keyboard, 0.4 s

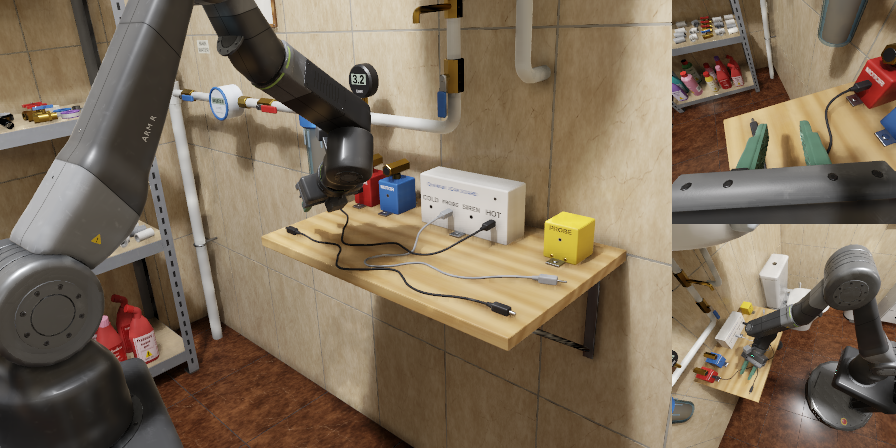R -69 376 1081, -32 58 75, 90 -5 42, 36. Base. Camera 445, -3 37 93, 100 8 0

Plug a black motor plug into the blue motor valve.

> a10 f2 s25 k2 q13 j1
